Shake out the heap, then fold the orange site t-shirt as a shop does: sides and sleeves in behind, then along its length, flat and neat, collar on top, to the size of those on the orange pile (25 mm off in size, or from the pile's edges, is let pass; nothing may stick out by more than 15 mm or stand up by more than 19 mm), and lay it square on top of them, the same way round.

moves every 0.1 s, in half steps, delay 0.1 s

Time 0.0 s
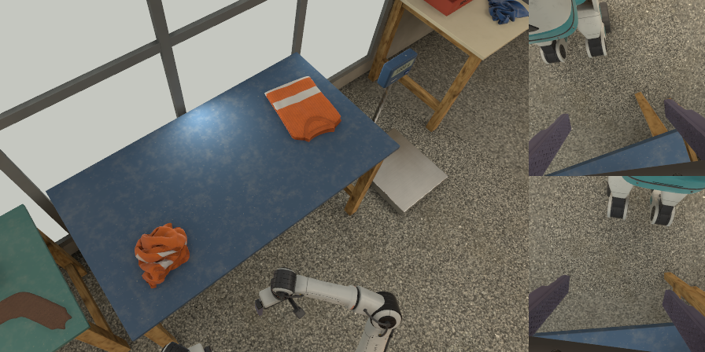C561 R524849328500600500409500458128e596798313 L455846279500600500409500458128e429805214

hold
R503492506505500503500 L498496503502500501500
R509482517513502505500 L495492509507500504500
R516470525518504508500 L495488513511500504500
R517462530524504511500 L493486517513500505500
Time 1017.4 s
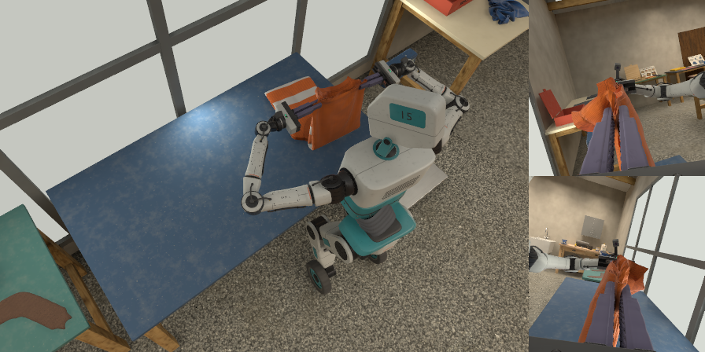C561 R611832552414493450451491587007e731863553 L569832528588493548548509413007e501858424

hold
hold
hold
R494500510500502500500 L494500510500498500500
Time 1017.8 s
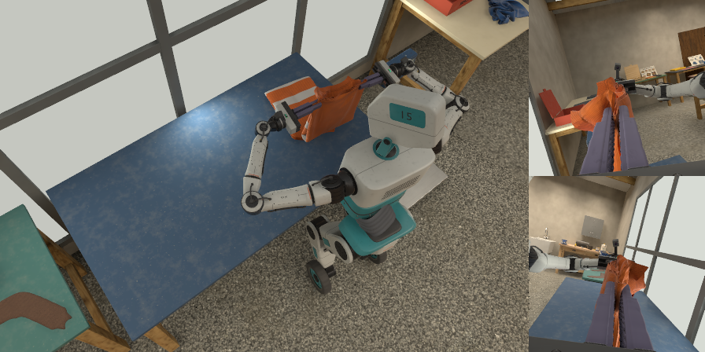C561 R611832552414493450451491587007e731863553 L569832528588493548548509413007e501858425

R488498521501504498500 L488498521499496502500
R485498526501504498500 L484498528499496502500
R483498527501504498500 L483498530499494502500
R481500530501506498500 L482498531499494502500
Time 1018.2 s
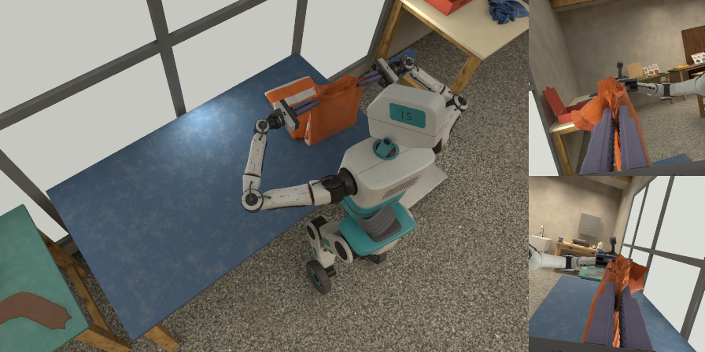C561 R609831557412494453453491588007e728864555 L566832533586494550550509414007e501859429

R480500535501508498500 L479498534499494502500
R478498538499508497500 L478498538499494502500
R478500540500508496500 L477500542496492503500
R477500542502508497500 L476500544498492503500
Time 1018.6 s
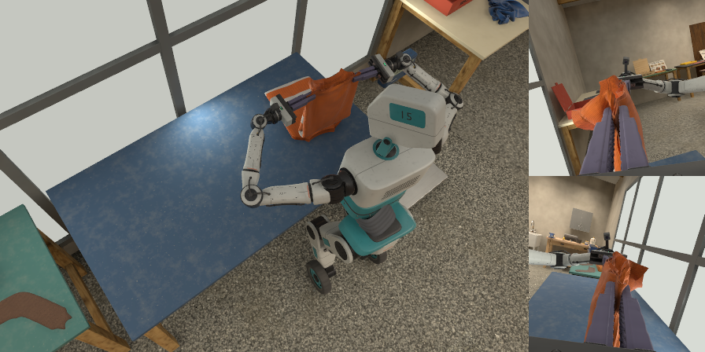C561 R604831564410496457458492590007e724863558 L562831541584496554554509416007e500859435

R477498542501508498500 L476500544498492503500
R475500545502508497500 L475500545498490503500
R474500547502510497500 L474500547499490502500
R474500547502510497500 L473500549499492502500
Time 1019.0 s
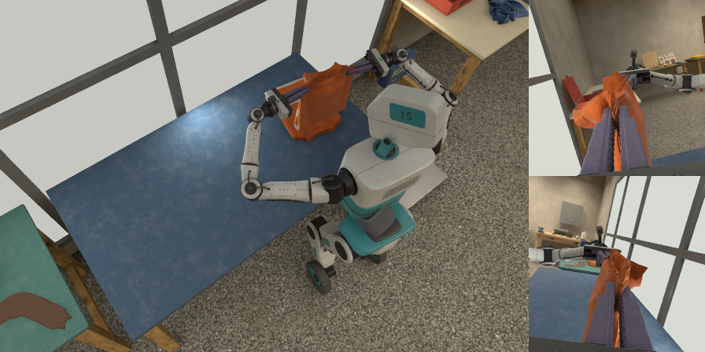C561 R599831574407499463463491593007e718863562 L556831551581499559559509420007e500859442

R473502549502510497500 L472502551496492503500
R472500551502510497500 L470500550496490503500e502484533
R472500551500510496500 L469500551498490503500
R471500552501510498500 L471500552498490503500
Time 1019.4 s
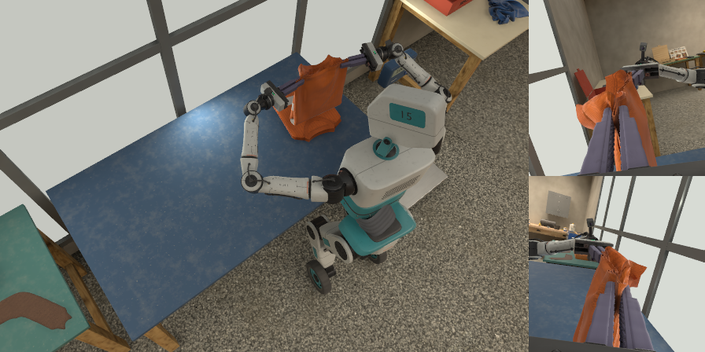C561 R593831585405502469469491595007e711861565 L550832562577502563563508423007e501857450

R471502552501510498500 L471502552499490502500
R471502552501512498500e471488511 L471500552499490502500
R471500552501512498500e475484509 L471500552499488502500
R472502553501510498500 L471502552501488503500
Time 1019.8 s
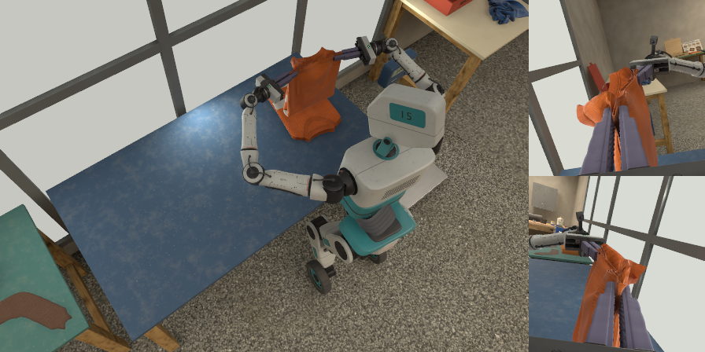C561 R586832597403504477476491597007e703858568 L543832574573504568568509427007e503855458

R472504551501510498500 L471504552501490503500
R472504551500510500500 L472504551500490500500
R473504552502510501500 L473504549500490500500
R474504550503510499500 L473504549499490502500
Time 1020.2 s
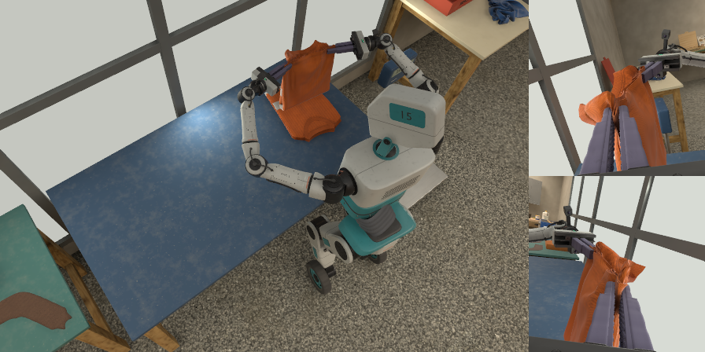C561 R580833608402505483483491598007e694856570 L537833585568505574573509432007e506854467

R474502547501510498500 L474504547499490502500
R475504545501510498500 L475504545500490500500
R476506544500510500500 L476504544500492500500
R479506541500508500500 L478504540499492502500
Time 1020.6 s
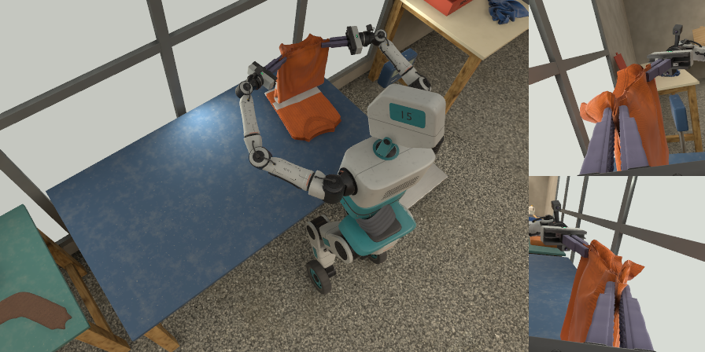C561 R574834618401506489489490599007e685854571 L532834595563506578577509437007e510852475

R480504539501508498500 L478504538499492502500
R480502535501508498500 L480504535502492501500
R481504533500508500500 L481504533500494500500
R484504532500506500500 L482504531499494502500
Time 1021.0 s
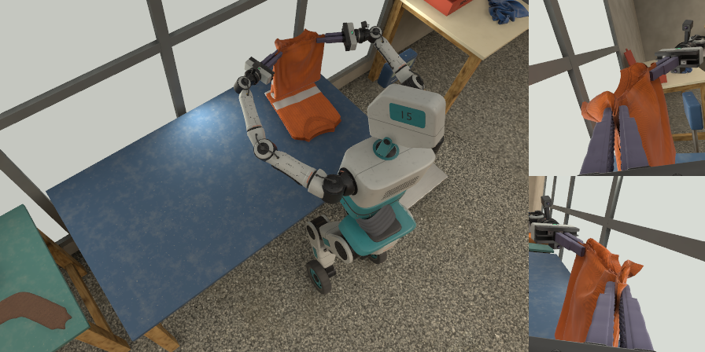C561 R570835627400507494494490599007e677851571 L527835604559506581580510441007e515850483

R487502527500504500500 L486502524499494502500
R492500514 L492502514
hold
R501500503500504500500
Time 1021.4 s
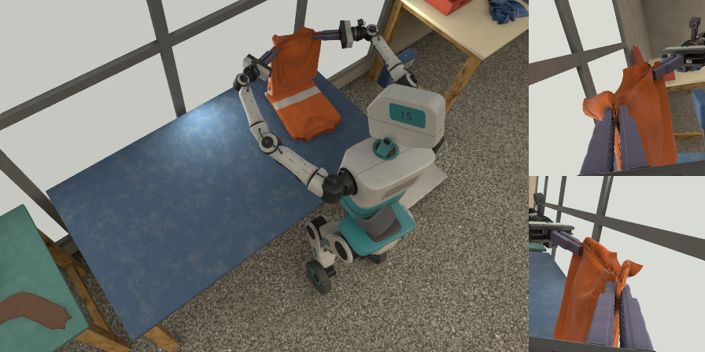C561 R567835631400507496495490599007e671848570 L525836608557507582581510443007e518848486

hold
hold
hold
hold
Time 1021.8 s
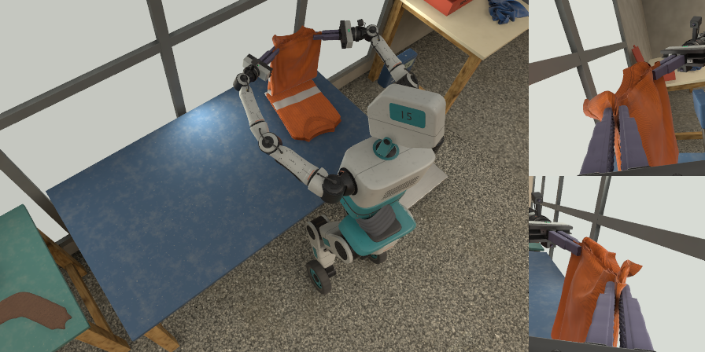C561 R568835631400507498497490599007e672849570 L525835608557507582582510443007e518848486

hold
R499498502
hold
hold
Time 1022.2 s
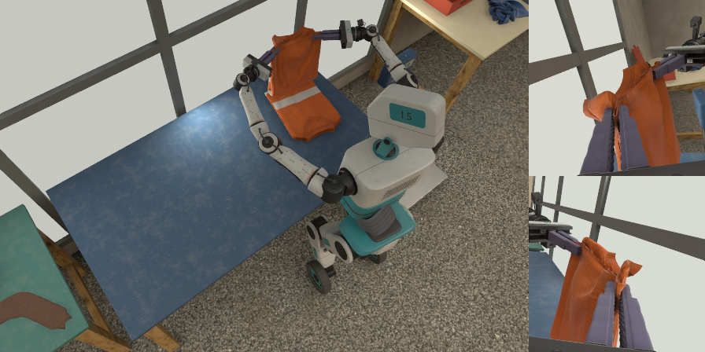C561 R567835631400507498497490599007e672849570 L525835608556507582582510443007e518848486

hold
hold
hold
hold
